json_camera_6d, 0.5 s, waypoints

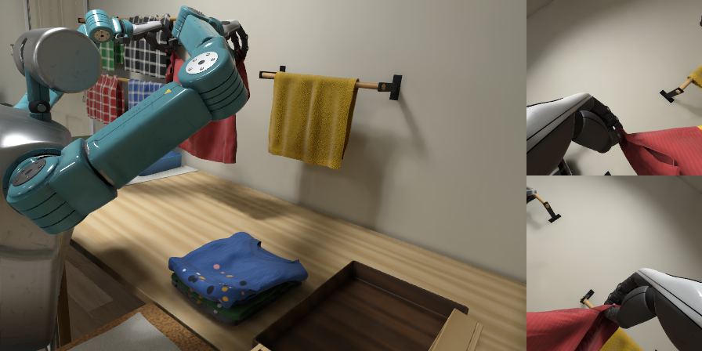R -67 -335 1003, 34 45 82, 39 -87 32, 0, tips 16 43 123, 23 53 125, 4 52 123. L -299 -407 1180, 52 52 68, -55 81 -20, 0, tips 15 -44 122, 22 -58 125, 4 -56 124. Base. Camera 462, 8 -96 -28
{"right": {"position": [-0.067, -0.335, 1.003], "rotation": [-0.856, -0.212, 0.471, 0.388, -0.865, 0.317], "gripper": 0.000, "thumb": [0.016, 0.043, 0.123], "index": [0.023, 0.053, 0.125], "middle": [0.004, 0.052, 0.123]}, "left": {"position": [-0.299, -0.407, 1.180], "rotation": [0.653, 0.268, -0.709, -0.546, 0.814, -0.196], "gripper": 0.000, "thumb": [0.015, -0.044, 0.122], "index": [0.022, -0.058, 0.125], "middle": [0.004, -0.056, 0.124]}, "base": [0.000, 0.000, 0.000]}

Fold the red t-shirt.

{"right": {"position": [-0.036, -0.324, 0.978], "rotation": [-0.857, -0.212, 0.470, 0.388, -0.865, 0.317], "gripper": 0.000, "thumb": [0.018, 0.058, 0.116], "index": [0.020, 0.041, 0.120], "middle": [0.005, 0.049, 0.122]}, "left": {"position": [-0.261, -0.399, 1.164], "rotation": [0.653, 0.268, -0.708, -0.547, 0.814, -0.196], "gripper": 0.000, "thumb": [0.017, -0.058, 0.116], "index": [0.021, -0.047, 0.120], "middle": [0.005, -0.052, 0.122]}, "base": [-0.006, 0.010, 0.038]}
